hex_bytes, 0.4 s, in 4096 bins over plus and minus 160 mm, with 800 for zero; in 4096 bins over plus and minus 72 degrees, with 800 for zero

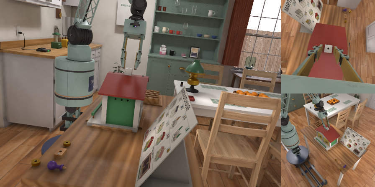R -36 195 1199, -3 90 -43, -100 0 9, 53. Base. Camera 496, 3 28 96, 99 -11 0

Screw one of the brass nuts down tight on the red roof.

A516B66AD85D84E7A0BA9800800800
